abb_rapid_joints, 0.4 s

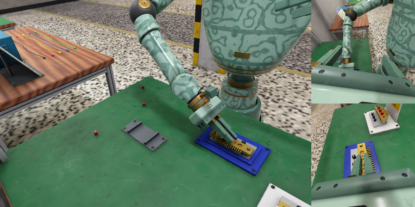R joints 81 19 -120 78 22 9 -131, 509 47 53, 23 81 -54, 96 -27 1, 8. L joints 55 49 -33 117 -81 89 -91, 374 107 375, -22 -89 -40, -88 35 -30, 110. Torso joints 342. Camera 977 81 489, -70 -42 -58, -48 88 -6
T_ROB_R: MoveAbsJ [80.5,19.0,-120.2,78.4,22.1,8.6,-131.4], vmax, fine, tool0;
T_ROB_R: g_MoveTo 7.6;
T_ROB_L: MoveAbsJ [55.1,49.4,-33.1,117.0,-81.1,88.8,-91.3], vmax, fine, tool0;
T_ROB_L: g_MoveTo 110.0;
Set_torso [341.6];

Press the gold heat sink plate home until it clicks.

T_ROB_R: MoveAbsJ [80.8,18.8,-120.5,78.3,21.8,8.6,-130.8], vmax, fine, tool0;
T_ROB_R: g_MoveTo 8.8;
T_ROB_L: MoveAbsJ [55.2,49.3,-33.1,117.0,-81.1,88.8,-91.3], vmax, fine, tool0;
